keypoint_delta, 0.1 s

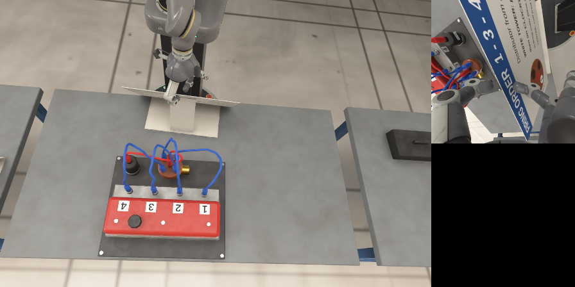R -35 796 555, -1 99 -17, 49 15 86, 37, tips 0 -31 158, 30 125 157, 0 29 160, -30 124 157. Base. Camera 1055, 10 90 42, 99 -11 0

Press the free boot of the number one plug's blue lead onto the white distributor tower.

R499511490498498497503500504t500500500i500500500m500500501r500500499 B500500500
